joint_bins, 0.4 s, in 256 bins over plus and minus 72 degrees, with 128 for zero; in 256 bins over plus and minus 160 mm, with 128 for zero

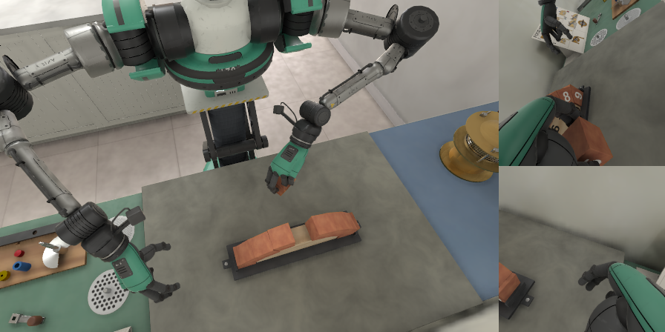R joints 103 71 -116 102 94 -36 37, 516 -262 140, -12 42 -90, 99 0 -13, 77, tips 15 1 124, 24 93 126, 7 93 126, -10 40 66, -21 39 60. L joints 89 64 -108 136 46 -39 26, 367 79 119, 18 0 -98, -49 87 -9, 44, tips 15 -15 125, 24 -75 125, 6 -74 125, -10 -42 57, -22 -42 51. Torso joints 308. Base. Camera 651 -95 759, -49 13 -86, 28 96 -1

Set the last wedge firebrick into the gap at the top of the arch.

128 128 128 128 128 128 128 206 128 128 128 128 128 128 128 128 128 128 128 128 128 128 128 136 117 137 124 129 103 161 77 128 128 128 128 128 128 128 128 128 128 127 127 128 128 128 127 128 128 128
